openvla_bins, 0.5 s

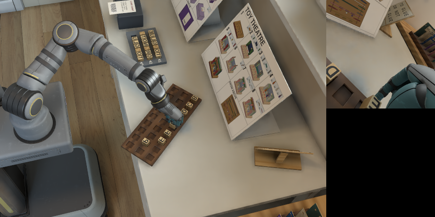R 38 53 1407, -3 54 84, 82 49 -29, 9, tips 13 24 104, 13 53 105, 6 36 56. Base. Camera 1255, 3 -54 -84

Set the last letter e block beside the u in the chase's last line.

103 65 157 119 113 97 0 128 128 128 128 128 128 128 128 127 128 128 128
